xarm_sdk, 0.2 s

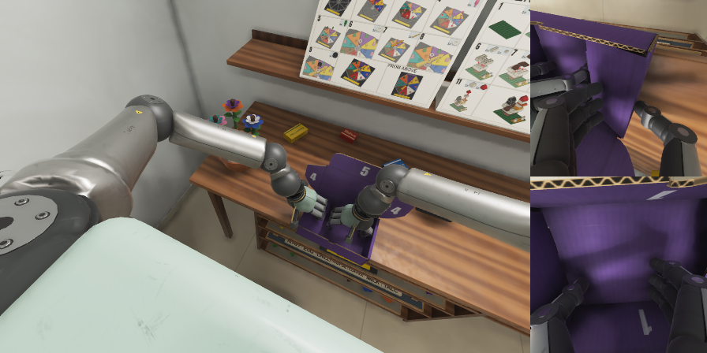R 510 -90 781, 8 3 -100, 1 100 3, 82, tips 0 -51 145, 23 49 147, 0 49 147, -23 49 147. L 500 44 827, 30 -35 -89, 2 93 -36, 40, tips 0 30 144, 23 -30 146, 0 -28 147, -23 -28 147. Base. Camera 118 33 1502, 52 26 -81, 44 -90 0
right.set_servo_cartesian([509.8, -90.3, 781.4, 178.5, 4.8, 179.2])
right.set_gripper_position(554)
right.move_thumb(0.0, -51.2, 145.2)
right.move_index(23.0, 48.9, 146.9)
right.move_middle(0.0, 48.8, 146.8)
right.move_ring(-23.0, 48.7, 146.7)
left.set_servo_cartesian([499.9, 43.6, 826.6, -157.6, 16.8, -174.3])
left.set_gripper_position(269)
left.move_thumb(0.0, 29.6, 143.9)
left.move_index(23.0, -29.7, 146.2)
left.move_middle(0.0, -28.0, 146.5)
left.move_ring(-23.0, -27.7, 146.6)
base.move(0.0, 0.0, 0.0)

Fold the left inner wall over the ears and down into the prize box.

right.set_servo_cartesian([508.1, -90.9, 773.1, 179.7, 5.2, 179.1])
right.set_gripper_position(558)
right.move_thumb(0.0, -51.2, 144.2)
right.move_index(23.0, 55.9, 146.9)
right.move_middle(0.0, 49.2, 146.8)
right.move_ring(-23.0, 49.1, 146.7)
left.set_servo_cartesian([500.0, 42.0, 819.1, -164.3, 22.3, -174.7])
left.set_gripper_position(250)
left.move_thumb(0.0, 26.9, 143.7)
left.move_index(23.0, -27.7, 146.2)
left.move_middle(0.0, -26.9, 146.5)
left.move_ring(-23.0, -26.6, 146.6)
